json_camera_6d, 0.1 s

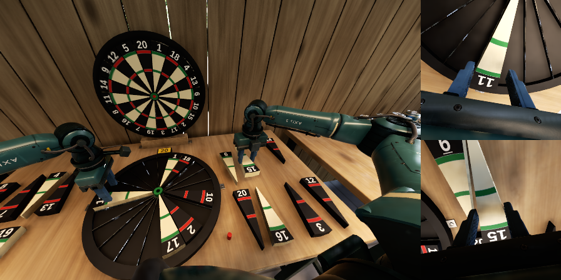R 145 78 567, 0 81 58, 97 -13 18, 42. L -327 163 458, -1 81 58, 26 56 -79, 52. Base. Camera 1275, 0 -81 -58
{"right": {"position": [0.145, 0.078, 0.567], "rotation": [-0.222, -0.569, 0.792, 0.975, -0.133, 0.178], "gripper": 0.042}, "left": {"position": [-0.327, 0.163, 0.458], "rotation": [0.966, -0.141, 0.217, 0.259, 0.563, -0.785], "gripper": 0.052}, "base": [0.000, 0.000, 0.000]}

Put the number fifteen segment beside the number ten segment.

{"right": {"position": [0.112, 0.076, 0.529], "rotation": [-0.371, -0.531, 0.762, 0.929, -0.227, 0.293], "gripper": 0.036}, "left": {"position": [-0.364, 0.149, 0.452], "rotation": [0.871, -0.278, 0.405, 0.491, 0.507, -0.708], "gripper": 0.052}, "base": [0.000, 0.000, 0.000]}
